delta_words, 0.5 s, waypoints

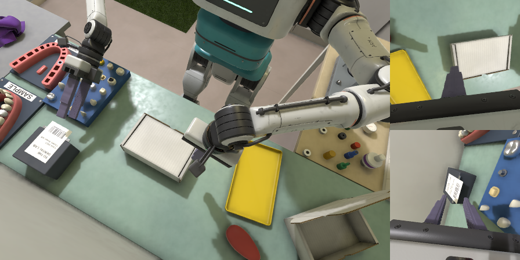R -332 614 310, -34 45 -83, 12 89 44, 46. L 59 588 181, -16 98 8, -87 -18 46, 0. Camera 1541, 8 91 40, 100 -9 0

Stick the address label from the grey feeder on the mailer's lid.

R left 2 up 7 near 8 tipnear 3 cw 4 tipright 1
